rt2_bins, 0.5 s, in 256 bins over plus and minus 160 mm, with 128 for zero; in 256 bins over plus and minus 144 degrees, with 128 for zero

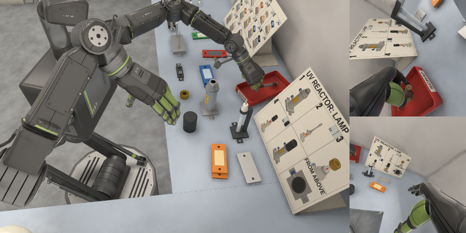R 360 -169 416, 0 0 -100, 100 0 0, 96, tips 15 -12 123, 21 106 124, 4 106 125, -13 107 122, -28 104 102. L 640 343 52, 31 26 -91, -65 76 -1, 4, tips 15 -34 124, 15 -61 125, 7 -45 64, -10 -43 57, -22 -41 52. Base. Camera 524 -582 937, -16 60 -78, 97 25 0

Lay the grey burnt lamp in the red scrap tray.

0 128 128 128 128 128 128 0 128 128 128 128 128 128 128 128 128 128 128 128 128 128 128 132 132 108 127 130 128 255 128 128 128 128 128 128 128 128 128 128 128 128 128 128 128 128 128 128
